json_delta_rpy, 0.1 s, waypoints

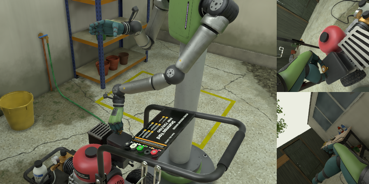R 511 -26 1132, 66 75 -1, 73 -63 25, 96, tips 15 -12 123, 21 106 124, 4 106 125, -13 107 122, -28 104 102. L 479 61 593, -30 20 -93, -83 -53 15, 10, tips 15 -28 124, 15 -63 125, 6 -44 68, -10 -41 61, -21 -40 55. Camera 908 1115 1544, -39 -76 -53, -89 45 2

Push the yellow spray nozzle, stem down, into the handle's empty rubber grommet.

{"right": {"position": {"x": -0.1, "y": 0.1, "z": 0.0}, "rotation": {"roll": 0.0, "pitch": 0.0, "yaw": 0.1}}, "left": {"position": {"x": 0.2, "y": 0.0, "z": -0.3}, "rotation": {"roll": 1.4, "pitch": 1.1, "yaw": -0.2}, "grip": 0.00, "thumb": {"thumb_x": 0.9, "thumb_y": -3.9, "thumb_z": -0.6}, "index": {"index_x": 0.7, "index_y": 3.0, "index_z": -1.1}, "middle": {"middle_x": -0.1, "middle_y": 0.1, "middle_z": -0.2}, "ring": {"ring_x": -0.1, "ring_y": -0.1, "ring_z": -0.1}, "little": {"little_x": 0.2, "little_y": 0.0, "little_z": -0.1}}}
